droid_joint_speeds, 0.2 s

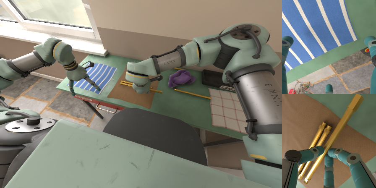R joints 100 -5 -105 110 -137 98 88, 416 101 798, 39 0 -92, -92 0 -39, 6, tips 0 -19 146, 6 3 147, -6 4 146. L joints 37 83 -36 120 -133 115 -94, 347 446 790, 0 0 -100, 0 -100 0, 142, tips 0 82 147, 71 -41 147, -71 -41 147. Torso joints 224. Base. Head 16 56. Camera 93 23 1247, 53 16 -83, 28 -96 0

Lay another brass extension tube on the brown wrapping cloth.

[-0.05, -0.41, -0.14, -0.37, -0.23, 0.01, 0.10, 1.00, 0.000, 0.000, 0.000, 0.000, 0.000, 0.000, 0.000, 0.000, 0.000, 0.00, 0.00, 0.00, 0.00, 0.00, 0.00, 0.00, 0.00, 0.000, 0.000, 0.000, 0.000, 0.000, 0.000, 0.000, 0.000, 0.000, 0.000, 0.000, 0.000, 0.00, 0.00, 0.00]
